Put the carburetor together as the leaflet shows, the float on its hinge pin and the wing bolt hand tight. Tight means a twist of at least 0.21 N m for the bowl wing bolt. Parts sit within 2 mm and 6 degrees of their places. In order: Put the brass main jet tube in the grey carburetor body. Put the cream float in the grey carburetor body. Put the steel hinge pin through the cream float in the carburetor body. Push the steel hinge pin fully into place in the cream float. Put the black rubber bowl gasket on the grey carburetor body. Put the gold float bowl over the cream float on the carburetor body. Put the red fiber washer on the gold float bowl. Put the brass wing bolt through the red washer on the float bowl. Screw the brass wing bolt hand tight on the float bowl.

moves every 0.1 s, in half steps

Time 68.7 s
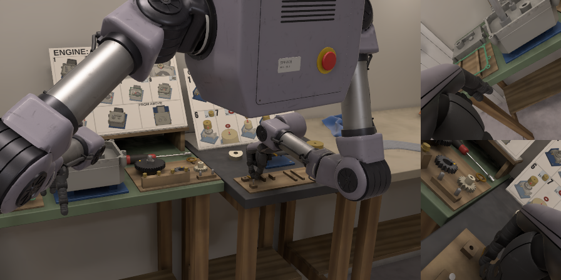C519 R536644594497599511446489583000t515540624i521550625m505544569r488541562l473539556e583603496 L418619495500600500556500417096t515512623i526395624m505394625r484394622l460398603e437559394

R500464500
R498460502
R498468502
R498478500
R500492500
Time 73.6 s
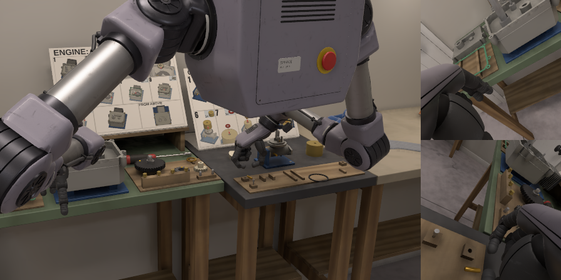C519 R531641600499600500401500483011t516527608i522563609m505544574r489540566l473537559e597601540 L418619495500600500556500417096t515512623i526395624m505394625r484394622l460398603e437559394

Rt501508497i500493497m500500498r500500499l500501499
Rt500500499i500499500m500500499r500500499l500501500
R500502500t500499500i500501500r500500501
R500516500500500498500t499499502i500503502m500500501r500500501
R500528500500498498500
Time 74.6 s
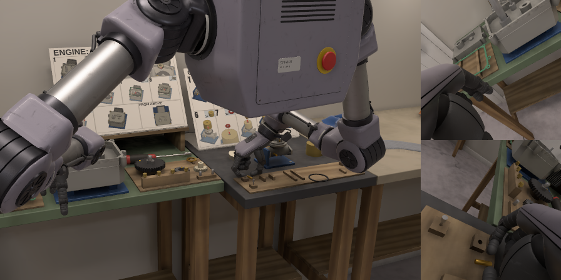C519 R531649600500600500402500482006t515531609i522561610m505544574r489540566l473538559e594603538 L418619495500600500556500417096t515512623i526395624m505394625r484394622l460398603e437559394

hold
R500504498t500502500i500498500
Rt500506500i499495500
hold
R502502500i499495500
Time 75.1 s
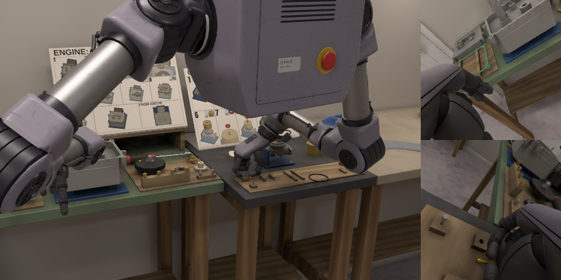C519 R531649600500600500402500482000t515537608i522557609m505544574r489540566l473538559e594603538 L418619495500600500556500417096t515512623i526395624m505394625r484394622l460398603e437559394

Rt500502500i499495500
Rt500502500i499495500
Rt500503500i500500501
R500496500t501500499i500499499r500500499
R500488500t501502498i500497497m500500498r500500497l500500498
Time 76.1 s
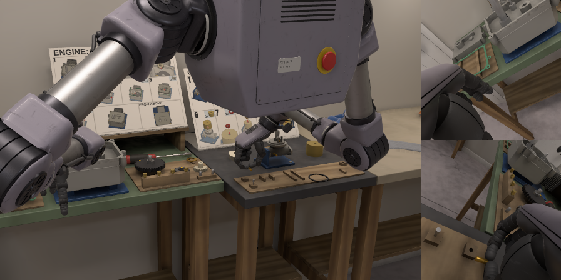C519 R531641600500600500402500482000t515538608i521553610m505544569r489540561l473538556e597601540 L418619495500600500556500417096t515512623i526395624m505394625r484394622l460398603e437559394

Rt501506497m500500497r500501497l500500498
Rm500500497r500501497l500501498
hold
R500498502502500500500m500500497r500501498l500501498
R503490506508504499500
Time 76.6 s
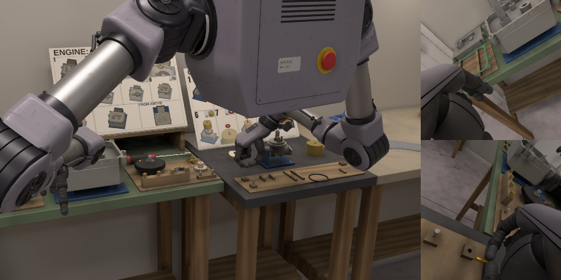C519 R531641600500600501402501482000t515538608i521553610m505544564r488542557l473539552e597601540 L418619495500600500556500417096t515512623i526395624m505394625r484394622l460398603e437559394

R507482509518510498500
R512472513528514496500m500501499r500501499l500501499
R514466518534518498500
R517464520538520497500
R517462522540520497500
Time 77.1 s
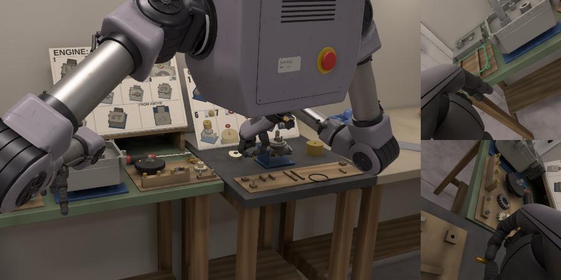C519 R535633606505596527400506498000t515538608i521553610m505545563r488543555l472540551e601601533 L418619495500600500556500417096t515512623i526395624m505394625r484394622l460398603e436559394

R515462520540520497500
R515462522540520497500
R517464520540520497500
R517464522542522497500
R515464522540522495500
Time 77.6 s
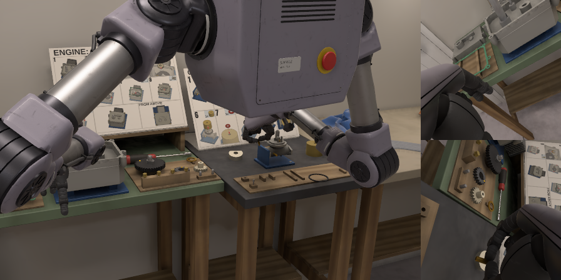C519 R539622612515581557402505518000t515538608i521553610m505545563r488543555l472540551e596604519 L418619495500600500556500417096t515512623i526395624m505394625r484394622l460398603e437559394

R513464523540520495500
R513464525542520495500
R515466524542520497500
R517468524542522497500
R517474526540520497500
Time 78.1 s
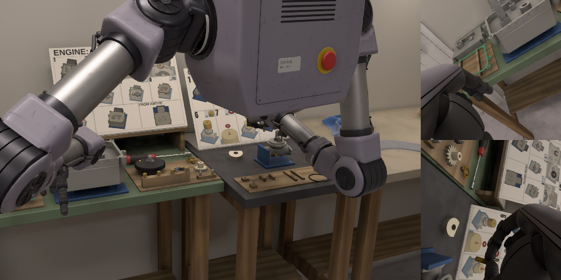C519 R544612619529556577407498537000t515538608i521552610m505545563r488543555l472540551e585605506 L418619495500600500556500417096t515512623i526395624m505394625r484394622l460398603e437559394

R520482530542518497500
R524490533542516497500
R524498533538512497500
R522506529534508498500
R522512529532506500500
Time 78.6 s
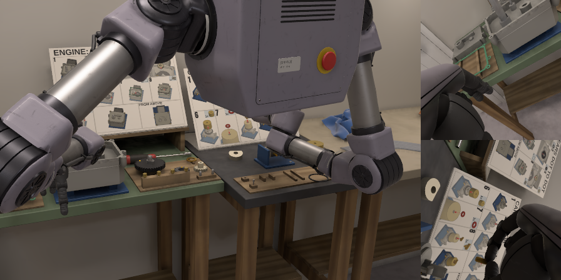C519 R550610628540529587412487545000t515538608i521552610m505545563r488543555l472540551e594603508 L418619495500600500556500417096t515512623i526395624m505394625r484394622l460398603e436559394

R524516533534506500500
R527518539536506499500
R525518535534506500500
R522516529528504500500
R512520519518502500500
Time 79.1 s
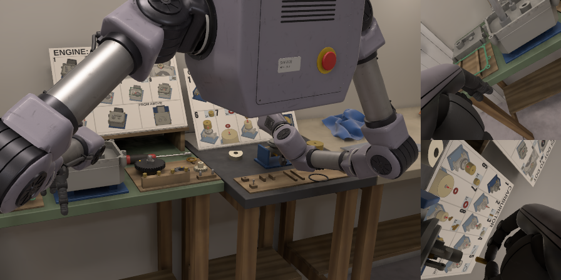C519 R556613636545504589414475544000t515538608i521552610m505545563r488543555l472540551e608599522 L418619495500600500556500417096t515512623i526395624m505394625r484394622l460398603e437559394

R507522509
R502516502502498500500
R500506500
hold
hold
hold
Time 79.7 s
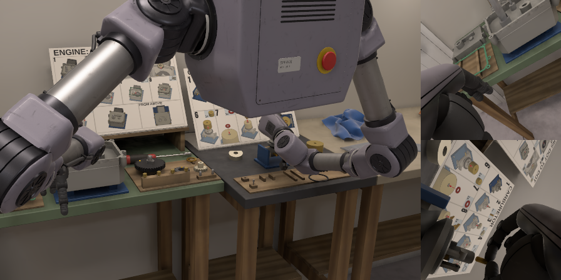C519 R557616636544502590413474543000t515538608i521553610m505545563r488543555l472540551e608599524 L418619495500600500556500417096t515512623i526395624m505394625r484394622l460398603e437559394

R500500500498502500500
R500500500496502501500
R500500500496502501500
R502502500496502501500
R500504500
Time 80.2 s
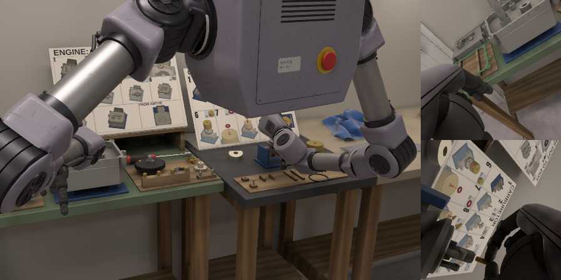C519 R557616637545504589414475545000t515538608i521553610m505545563r488543555l472540551e607599523 L418619495500600500556500417096t515512623i526395624m505394625r484394622l460398603e437559394

R500508500498500500500
R500510500
R500512500
R500512500
R500512500
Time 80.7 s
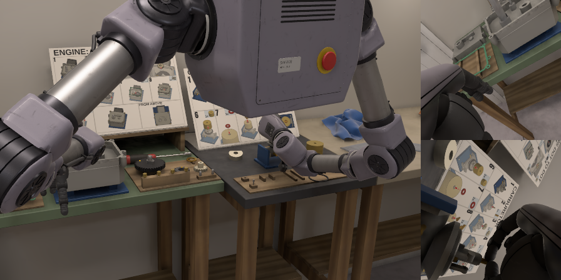C519 R557618636545505589414475545000t515538608i521553610m505545563r488543555l472540551e606600523 L418619495500600500556500417096t515512623i526395624m505394625r484394622l460398603e437559394

hold
hold
hold
Rt501503499i500496497
Rt500501500i500499500
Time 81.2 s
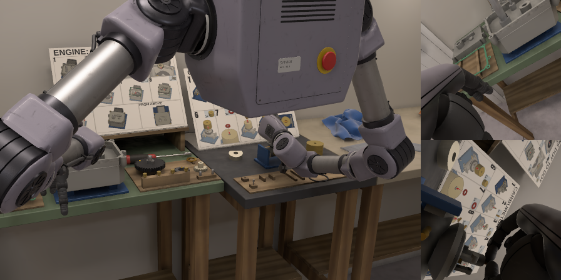C519 R557619636545505589414475545000t515538608i521553610m505545563r488543555l472540551e606600523 L418619495500600500556500417096t515512623i526395624m505394625r484394622l460398603e437559394

Rt500499500i500501500
hold
Rt500498500i500502500
Rt500496500i500505500m500499503r500499503l500499502
Rt501493500i501508500m500499507r500497506l500498505
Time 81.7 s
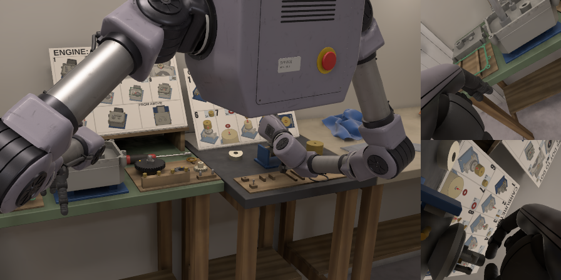C519 R557619636545505589414475545000t515535608i522557610m505544565r488542557l472539553e606600523 L418619495500600500556500417096t515512623i526395624m505394625r484394622l460398603e437559394

Rm500498507r500498507l501498506
Rt500498500m500500506r500499506
Rm500500504r500500504l500500503
Rm500501503r500500503l500500502
hold
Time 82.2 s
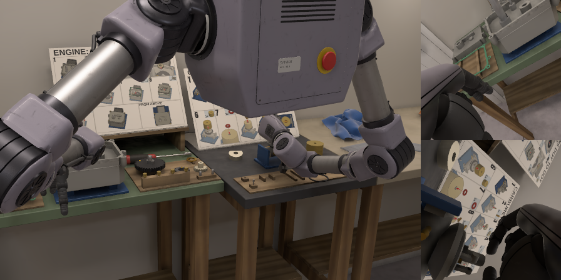C519 R557619636545505589414475545006t515531608i522562610m505544573r489540565l473538559e606600523 L418619495500600500556500417096t515512623i526395624m505394625r484394622l460398603e437559394

hold
R500484500
R500468500
R500462500
R500470500
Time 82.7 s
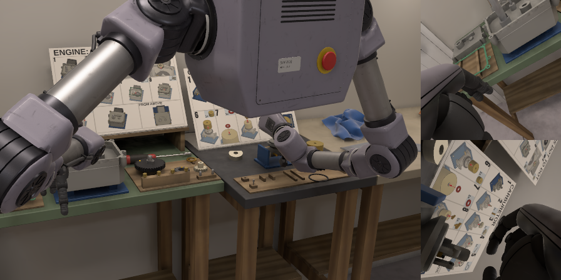C519 R557614636545505589414475545006t515531608i522562610m505544574r489540566l473538559e608599523 L418619495500600500556500417096t515512623i526395624m505394625r484394622l460398603e437559394

R500482498
hold
hold
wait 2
Rt500497504i500505505m500500504
Rt500485513i501518514m500505523
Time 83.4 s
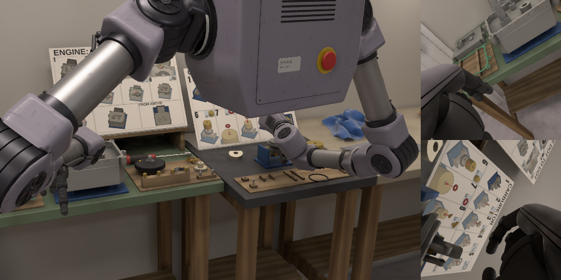C519 R557612636545505589414475545010t515529611i522565614m505544577r489540566l473538559e608599523 L418619495500600500556500417096t515512623i526395624m505394625r484394622l460398603e437559394

Rt500473516i503533515m500528544
Rt501467510i503533508m500551543
Rt500472501i502523499m500553524
Rm500532505
Rm500515500
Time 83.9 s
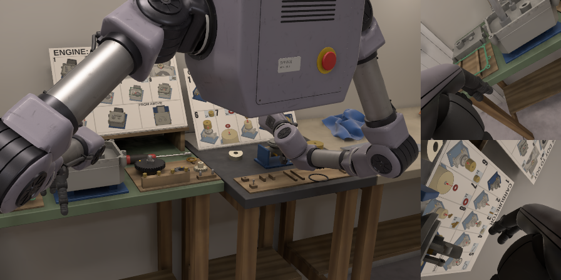C519 R557612636545505589414475545096t515490623i526605624m505602625r489540566l473538559e608599523 L418619495500600500556500417096t515512623i526395624m505394625r484394622l460398603e437559394

Rm500506500
hold
hold
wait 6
R496494502492498497500t500506502i500496501m500499500
R494488503481494496500t500511502i499491501m500496500
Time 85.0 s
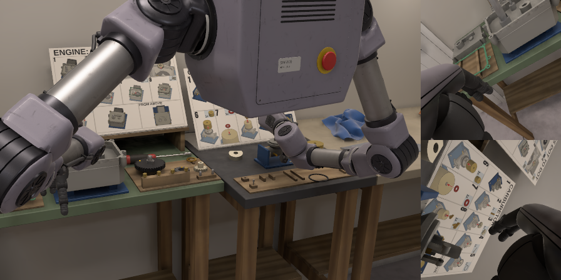C519 R556611637545508589414478545096t515491624i526603625m505605625r489540566l473538559e608599523 L418619495500600500556500417096t515512623i526395624m505394625r484394622l460398603e437559394

R490482503475490495500t500513501i499489501m500492500
R490480503471490494500t500512500i499489500m500490500
R489478505471490494500t500510500i499490500m500490500
R487478506471490494500t500504500i499495500m500490500
R489480505471490494500t500504500i499495500m500490500
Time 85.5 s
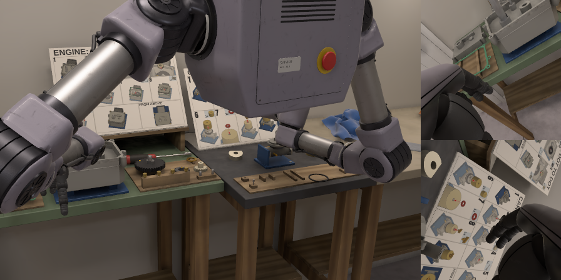C519 R554607638537528588409493541067t515507624i524588625m505590625r489540566l473538559e603601521 L418619495500600500556500417096t515512623i526395624m505394625r484394622l460398603e437559394

R486482504469488492500t501510500i500496500m500498500
R483478506463486491500t500501500i500499500m500499500
R479478507459482491500t500499500i500499500m500498500
R475484507457480493500
R474496505457478493500
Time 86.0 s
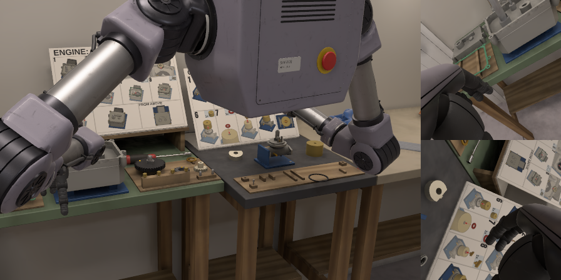C519 R548604639528554579404511526060t515510624i524584625m505585625r489540566l473538559e601601533 L418619495500600500556500417096t515512623i526395624m505394625r484394622l460398603e437559394

R471510508457476497500m500499500
R469528508458476501500
R467542506460474505500
R465550506461472509500
R463554507461472509500
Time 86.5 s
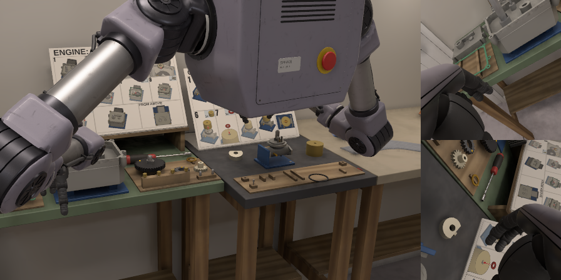C519 R539614640509579560401514498060t515510624i524584625m505585625r489540566l473538559e602596551 L418619495500600500556500417096t515512623i526395624m505394625r484394622l460398603e437559394

R463556507461472509500
R461558507463472511500
R463556509463472511500
R463554509463472509500
R463554507465472508500
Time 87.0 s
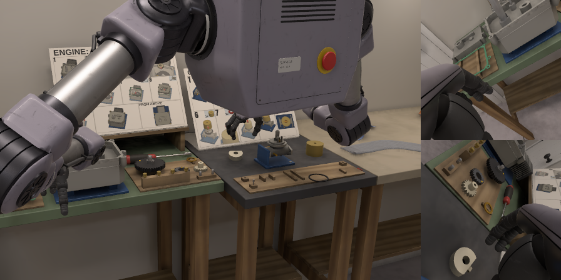C519 R529629641491595531405501470060t515510624i524584625m505585625r489540566l473538559e592594563 L418619495500600500556500417096t515512623i526395624m505394625r484394622l460398603e437559394

R469552506471478508500
R478548503480486504500
R488538502490494501500
R496528499496498501500
R500514500
